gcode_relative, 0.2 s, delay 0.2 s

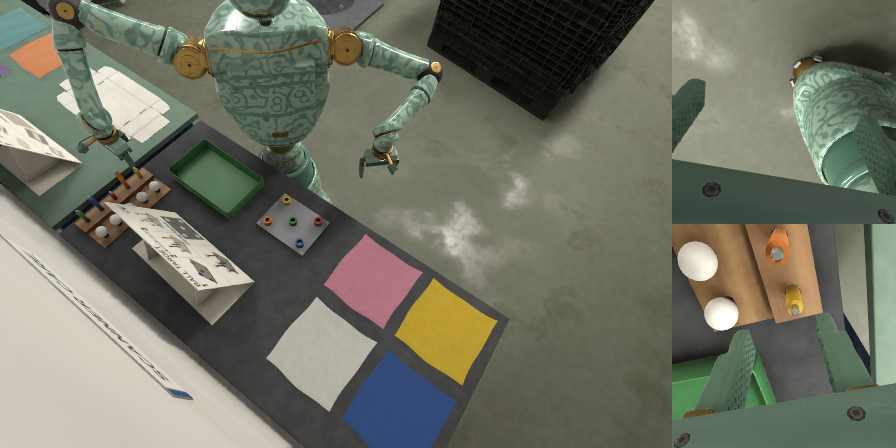R 179 -553 145, -1 1 -100, -72 -69 0, 46. L 321 340 101, 0 0 -100, 0 -100 0, 110. Base. Camera 1107 8 1227, -46 11 -88, 16 99 4

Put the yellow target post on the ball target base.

T1 G91 G1 X-0.6 Y0.0 Z-0.3
